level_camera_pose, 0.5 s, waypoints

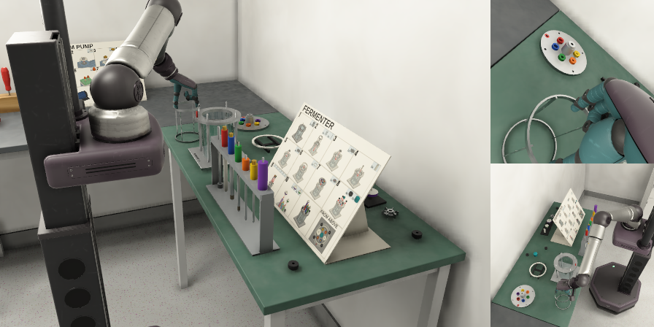R -224 572 1713, -1 100 0, 92 1 39, 46, tips 16 5 126, 15 89 128, 6 43 75, -10 40 66, -21 39 59. Base. Camera 711, 0 43 90, 100 0 0
R444643678499600500592501539046t500500500i500500500m500500500r500500500l500500500 B500500500

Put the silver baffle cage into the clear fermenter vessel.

R444636678499600501592500539096t498458483i500541481
